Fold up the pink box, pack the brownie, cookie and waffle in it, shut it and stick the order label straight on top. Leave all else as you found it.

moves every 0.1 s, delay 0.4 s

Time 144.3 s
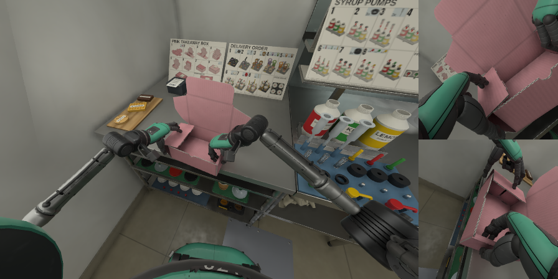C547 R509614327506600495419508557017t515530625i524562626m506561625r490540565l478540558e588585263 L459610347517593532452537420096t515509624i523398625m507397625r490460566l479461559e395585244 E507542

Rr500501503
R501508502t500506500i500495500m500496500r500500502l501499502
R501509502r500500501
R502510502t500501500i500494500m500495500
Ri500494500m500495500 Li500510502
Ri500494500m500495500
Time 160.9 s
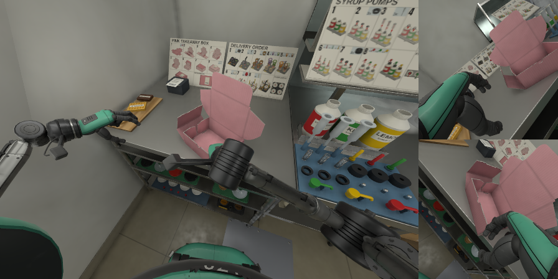C547 R504596304499600499503502600028t516525624i523568625m506568625r490540566l479539559e578589263 L424590341539584537439554441070t515496624i524411626m506411625r490459566l479461560e389579231 E507542

hold
hold
R501501500500500500500
hold
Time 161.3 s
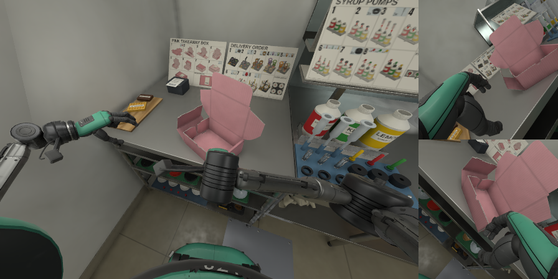C547 R503597301500600500511500599028t516525624i523568625m506568625r490540566l479539559e583576275 L423590340541583538438556445070t515496624i524411626m506411625r490459566l479461560e390580231 E507542

L501500500
L500499500
hold
hold
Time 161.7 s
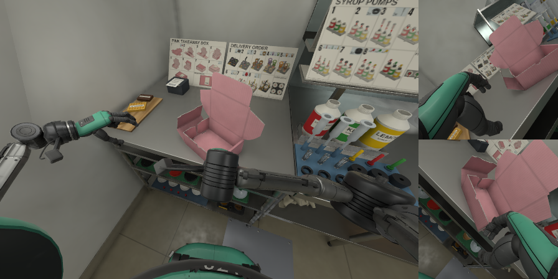C547 R503597301500600500511500599028t516525624i523568625m506568625r490540566l479539559e583576275 L423590341541583538438556445070t515496624i524411626m506411625r490459566l479461560e390580231 E507542

hold
Ri501501501
Rt499495501i501508502m500504501r500500502
Rt499482502i500520503m500514502r499498516l501498509
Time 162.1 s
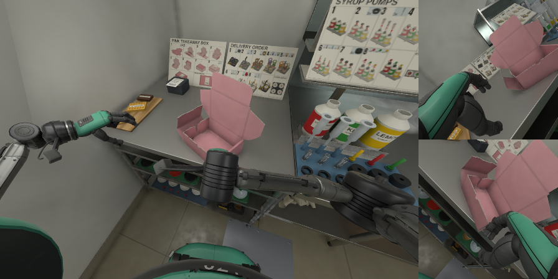C547 R503597301500600500511500599028t516525624i523568625m506568625r490540566l479539559e582576275 L423590340541583537438556445070t515496624i524411626m506411625r490459566l479461560e390580231 E507542

Rt499471500i498530500m499526502r498517545l500503531
Rt500470498i497528497m498530500r495551552l496530547
Rt501480497m498523498r498565534l492557535
Rr500543510l492554512
Rr501522499l498531496
Rl500513495
